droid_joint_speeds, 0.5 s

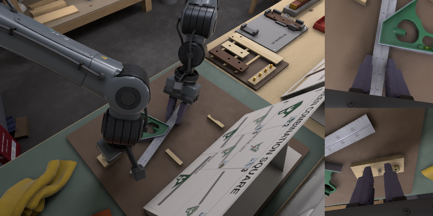R joints 93 7 -129 55 -74 39 -44, 536 -161 53, -34 0 -94, -1 -100 0, 21. L joints 88 25 -117 86 -37 6 -102, 546 44 28, 11 -42 -90, -96 -26 0, 25. Torso joints 623. Base. Camera 850 -277 622, -47 42 -78, 68 73 -1

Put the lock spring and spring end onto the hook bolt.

[-0.05, 0.01, 0.01, 0.00, 0.04, -0.04, 0.02, 0.81, 0.00, 0.00, 0.00, 0.00, 0.00, 0.00, 0.00, 1.00, 0.000, 0.000, 0.000, 0.000]
